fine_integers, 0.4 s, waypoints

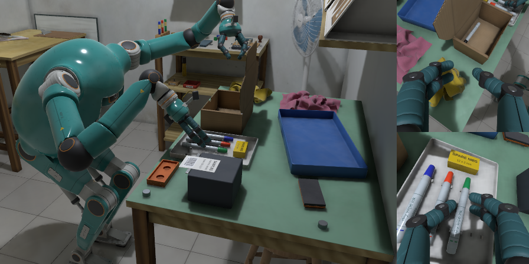R 607 -246 38, 71 0 -70, 26 -93 26, 20, tips 0 -19 145, 12 18 147, -12 18 147. L 589 214 186, 32 -56 -77, -87 -50 0, 30, tips 0 24 146, 12 -23 147, -12 -23 147. Base. Camera 895 -1217 548, -27 86 -43, 95 30 1
60749,-24554,3816,27211,5172,11342,2015,0,-1926,14534,1152,1787,14665,-1151,1810,14675,58904,21415,18572,23122,-13341,8450,2992,0,2423,14578,1151,-2278,14653,-1151,-2278,14653,0,0,0

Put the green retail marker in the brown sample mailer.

60777,-24556,2067,27209,5212,11372,743,0,-1228,14531,1151,1044,14667,-1151,1064,14676,58907,21380,18541,23123,-13338,8442,2968,0,2508,14612,1152,-2314,14692,-1151,-2314,14692,5,-18,0
